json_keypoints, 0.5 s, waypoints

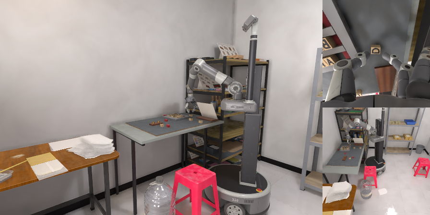R 528 -283 75, -4 -5 -100, -66 -75 6, 34, tips 0 -30 176, 30 123 159, 0 27 178, -30 123 159. Base. Camera 27 1887 491, 37 -91 -17, -93 -37 -1
{"arm": {"points": [533.0, -277.4, 194.3, 546.1, -263.0, 72.9, 510.5, -302.9, 76.2], "thumb": [0.0, -29.5, 176.0], "index": [30.3, 122.9, 158.7], "middle": [0.0, 27.3, 177.8], "ring": [-30.3, 122.7, 158.8]}, "base": [0.0, 0.0, 0.000]}

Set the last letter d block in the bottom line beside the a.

{"arm": {"points": [532.9, -277.6, 163.6, 547.9, -260.4, 42.0, 508.2, -305.8, 45.7], "thumb": [0.0, -32.5, 176.0], "index": [30.3, 124.8, 156.9], "middle": [0.0, 31.2, 177.8], "ring": [-30.3, 124.8, 156.9]}, "base": [-0.1, 0.0, 0.000]}
